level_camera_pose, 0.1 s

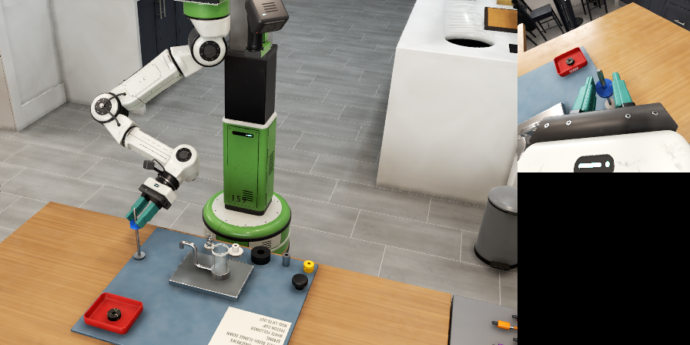R -321 937 1318, -57 49 -66, -76 0 65, 32. Base. Camera 1078, 1 51 86, 100 -2 0
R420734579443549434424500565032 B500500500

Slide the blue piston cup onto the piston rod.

R420743580444550434424500565000
